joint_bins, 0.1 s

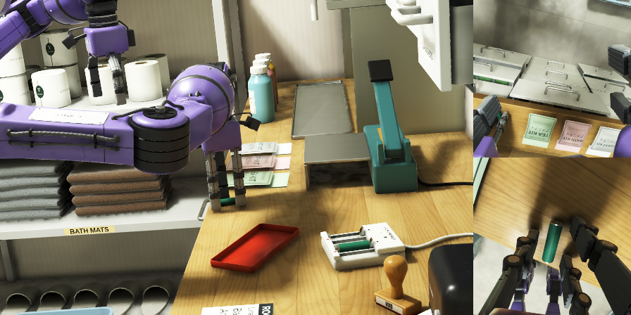R joints 97 49 -59 92 80 -96 -109, 617 -57 25, 0 0 -100, -16 -99 0, 36. L joints 119 83 -63 124 113 -99 72, 453 162 223, 0 0 -100, 0 100 0, 128. Torso joints 416. Camera 170 -1532 554, 30 91 -28, 94 -34 -10

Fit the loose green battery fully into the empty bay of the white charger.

128 128 128 128 128 128 128 19 128 128 128 128 128 128 128 255 128
